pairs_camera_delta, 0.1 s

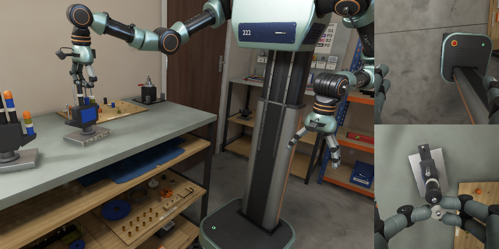R -368 -134 818, -11 90 42, -79 -33 51, 10, tips 0 -15 129, 12 11 130, -12 13 130. L 420 100 762, -4 93 36, -66 -29 69, 126, tips 0 75 145, 12 -74 147, -12 -74 147. Base. Camera 1226, 4 -93 -36

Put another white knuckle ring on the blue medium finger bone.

R: position x=-1 y=+20 z=+8 rotation rx=-0.5 ry=+0.0 rz=+0.0 grip=-10 thumb thumb_x=+0 thumb_y=+5 thumb_z=-2 index index_x=+0 index_y=-3 index_z=-2 middle middle_x=+0 middle_y=-7 middle_z=-4 | L: position x=+0 y=+0 z=+0 | base forward=+0 left=+0 turn_left=+0.0
